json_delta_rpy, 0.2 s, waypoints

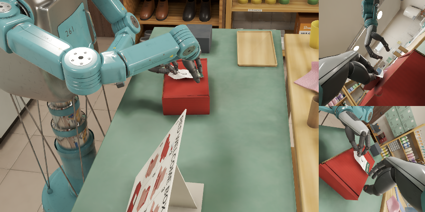R 554 -44 999, 26 10 -96, -21 98 5, 31, tips 15 24 124, 21 70 126, 4 70 125. L 463 16 966, 80 19 -57, -59 3 -81, 0, tips 13 -42 123, 22 -47 124, 5 -49 125. Base. Camera 752 -1055 1690, -25 75 -62, 96 26 -7

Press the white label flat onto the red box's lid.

{"right": {"position": {"x": 0.1, "y": 0.2, "z": -0.1}, "thumb": {"thumb_x": -0.2, "thumb_y": -0.1, "thumb_z": 0.2}, "index": {"index_x": 0.0, "index_y": -0.5, "index_z": -0.2}, "middle": {"middle_x": 0.0, "middle_y": 0.2, "middle_z": 0.1}}, "left": {"position": {"x": 0.4, "y": -0.9, "z": 1.0}, "rotation": {"roll": 2.4, "pitch": 0.6, "yaw": 0.0}, "grip": 0.01, "thumb": {"thumb_x": 11.3, "thumb_y": -17.0, "thumb_z": -7.1}, "index": {"index_x": -2.5, "index_y": 14.7, "index_z": -7.1}, "middle": {"middle_x": -0.1, "middle_y": 6.0, "middle_z": -3.0}}, "base": {"forward": 0.0, "left": 0.1, "turn_left": 0.0}}
